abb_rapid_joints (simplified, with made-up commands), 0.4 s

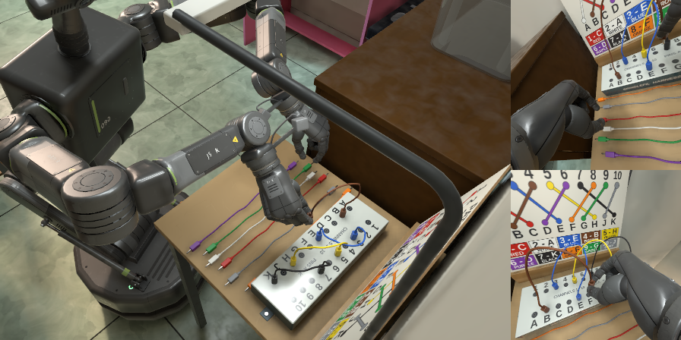R joints 118 20 -107 94 59 -86 148, 635 -80 164, 45 26 -85, 49 -87 0, 1, tips 17 36 124, 17 58 126, 7 45 63, -10 43 56, -22 42 51. L joints 111 38 -100 107 58 -67 78, 581 110 123, 7 -7 -99, -100 0 -8, 8, tips 15 -31 124, 16 -64 126, 6 -44 74, -10 -40 66, -22 -39 60. Torso joints 176. Base. Camera 714 -543 900, -24 57 -79, 92 39 0
T_ROB_R: MoveAbsJ [118.0,20.2,-106.9,94.0,59.3,-86.4,147.5], v10, fine, tool0;
T_ROB_R: g_MoveTo 0.5;
T_ROB_R: Set_thumb [16.5,36.0,124.3];
T_ROB_R: Set_index [16.5,58.3,126.0];
T_ROB_R: Set_middle [6.8,44.8,62.8];
T_ROB_R: Set_ring [-9.9,42.9,55.5];
T_ROB_R: Set_little [-21.8,41.8,50.6];
T_ROB_L: MoveAbsJ [111.5,38.1,-100.5,106.5,58.3,-67.4,78.5], v10, fine, tool0;
T_ROB_L: g_MoveTo 7.7;
T_ROB_L: Set_thumb [14.9,-30.8,124.0];
T_ROB_L: Set_index [15.6,-63.5,125.9];
T_ROB_L: Set_middle [6.0,-43.6,74.1];
T_ROB_L: Set_ring [-10.0,-39.9,66.2];
T_ROB_L: Set_little [-21.6,-38.7,59.8];
Set_torso [176.0];
Set_base [0.0,0.0,0.0];

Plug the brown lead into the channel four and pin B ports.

T_ROB_R: MoveAbsJ [111.6,4.9,-108.0,64.4,60.4,-83.4,142.9], v300, fine, tool0;
T_ROB_R: g_MoveTo 0.4;
T_ROB_R: Set_thumb [16.8,50.3,119.3];
T_ROB_R: Set_index [18.8,42.4,119.8];
T_ROB_R: Set_middle [6.8,44.8,62.6];
T_ROB_R: Set_ring [-10.0,43.1,55.2];
T_ROB_R: Set_little [-21.5,41.8,50.6];
T_ROB_L: MoveAbsJ [114.7,40.7,-105.3,114.3,58.0,-70.4,66.8], v150, fine, tool0;
T_ROB_L: g_MoveTo 8.1;
T_ROB_L: Set_thumb [14.9,-30.6,124.0];
T_ROB_L: Set_index [15.5,-62.6,125.9];
T_ROB_L: Set_middle [5.9,-43.7,74.3];
T_ROB_L: Set_ring [-10.1,-40.0,66.2];
T_ROB_L: Set_little [-21.3,-38.6,59.8];
